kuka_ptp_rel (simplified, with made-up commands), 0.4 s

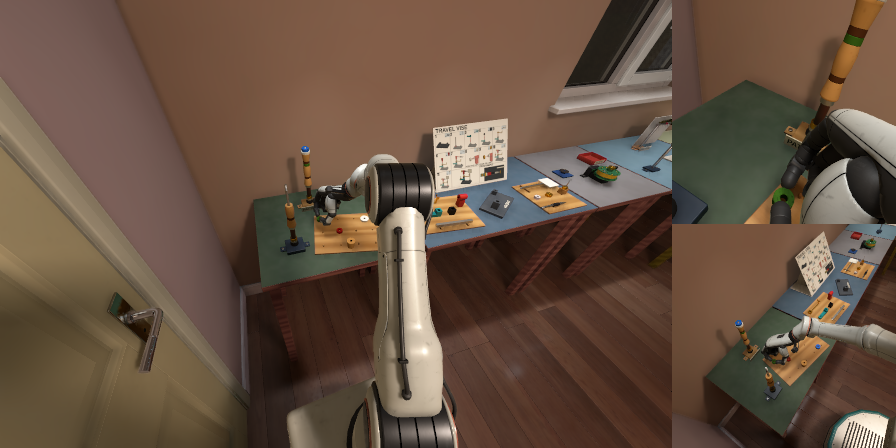R joints 19 42 83 43 46 -69, 776 -71 54, -4 37 -93, 99 11 0, 7, tips 24 45 155, 25 85 157, 9 62 96, -14 58 86, -30 57 77. Torso joints 425. Camera 21 127 738, 70 -25 -67, -34 -94 0

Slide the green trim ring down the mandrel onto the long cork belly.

PTP_REL {A1 -1.53, A2 -8.02, A3 0.76, A4 -7.79, A5 5.56, A6 6.88}
GRIP(0.0)
SET_thumb({thumb_x 0.9, thumb_y 1.4, thumb_z -0.8})
SET_index({index_x 1.1, index_y -2.4, index_z -1.2})
SET_middle({middle_x 0.0, middle_y 1.2, middle_z -4.8})
SET_ring({ring_x -0.9, ring_y 0.7, ring_z -3.5})
SET_little({little_x -0.8, little_y 1.4, little_z -2.9})
